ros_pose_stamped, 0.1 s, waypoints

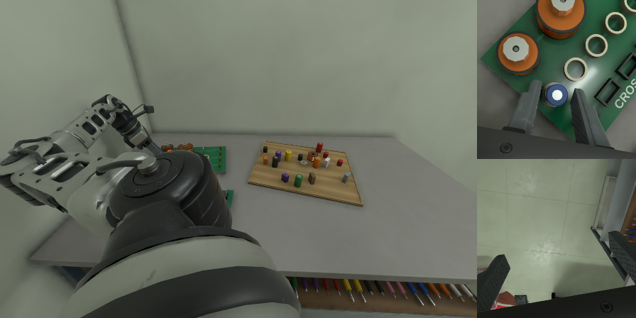R 353 -196 374, 0 0 -100, 0 100 0, 110. L -30 732 52, 47 13 -88, 25 -97 0, 34. Base. Head 72 33. Camera 68 85 407, 26 79 -55, 95 -31 0
right_pose: {position: {x: 0.3526, y: -0.1962, z: 0.3742}, orientation: {x: 0.000, y: 1.000, z: 0.000, w: 0.000}}
right_gripper: {position: 0.1100}
left_pose: {position: {x: -0.0297, y: 0.7321, z: 0.0516}, orientation: {x: -0.961, y: -0.123, z: -0.247, w: 0.033}}
left_gripper: {position: 0.0336}
base: {forward: 0.0000, left: 0.0000, turn_left: 0.000}
head: {pan: 1.256, tilt: 0.582}

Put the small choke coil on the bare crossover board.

right_pose: {position: {x: 0.3531, y: -0.1966, z: 0.3744}, orientation: {x: 0.000, y: 1.000, z: 0.000, w: 0.000}}
left_pose: {position: {x: -0.0280, y: 0.7315, z: 0.0729}, orientation: {x: -0.961, y: -0.123, z: -0.246, w: 0.033}}
head: {pan: 1.245, tilt: 0.584}
